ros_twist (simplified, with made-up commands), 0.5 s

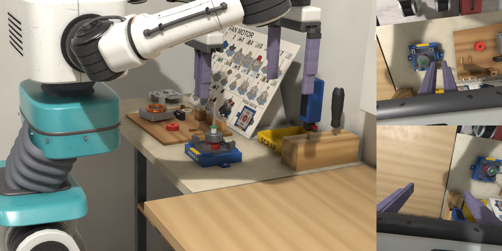R 480 -225 257, 0 0 -100, 0 100 0, 128. L 411 67 162, 0 1 -100, -3 100 1, 15. Base. Camera -267 -1302 575, 40 86 -31, 91 -42 2

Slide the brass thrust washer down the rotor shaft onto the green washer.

right_twist: {linear: {x: 0.000, y: 0.000, z: 0.000}, angular: {x: 0.00, y: 0.00, z: 0.00}}
right_gripper: {position: 0.128}
left_twist: {linear: {x: 0.016, y: -0.108, z: 0.025}, angular: {x: 0.01, y: 0.00, z: -0.04}}
left_gripper: {position: 0.000}
cmd_vel: {linear: {x: 0.000, y: 0.000}, angular: {z: 0.000}}
